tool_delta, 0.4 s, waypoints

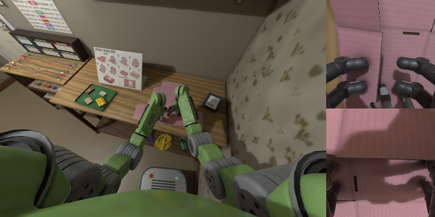R 113 767 450, 0 100 1, -100 0 9, 126, tips 18 -74 146, 18 74 147, -18 73 147, -18 -73 147. L -21 749 432, 2 98 20, 8 -21 98, 36, tips 18 28 131, 18 -24 127, -18 -27 127, -18 28 130. Base. Camera 782, 0 84 54, 100 0 0

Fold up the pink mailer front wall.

R504500508500501499489t501505502i500495502m500498501r500503502 L500501519507501499502t500499500i500498504m500503504r500500500 B500500500
